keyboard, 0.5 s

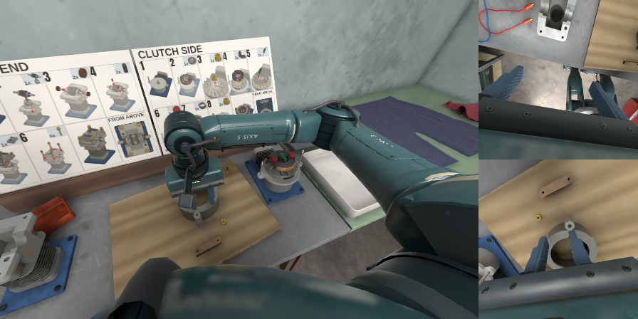R -91 399 256, 2 100 -1, -95 2 -31, 34. L -407 181 46, 0 100 0, 93 0 37, 110. Base. Camera 1309, 0 70 71, 100 0 0

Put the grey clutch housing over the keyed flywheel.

R> a16 f19 s10 e7 j1
